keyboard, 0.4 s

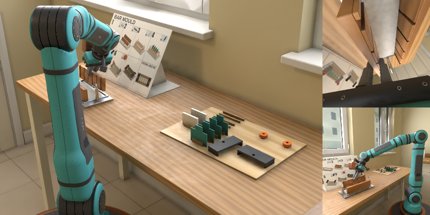R -319 690 1801, -40 80 44, -82 -10 -56, 16. Camera 1561, -1 43 90, 100 3 0

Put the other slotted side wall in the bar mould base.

> f3 x16
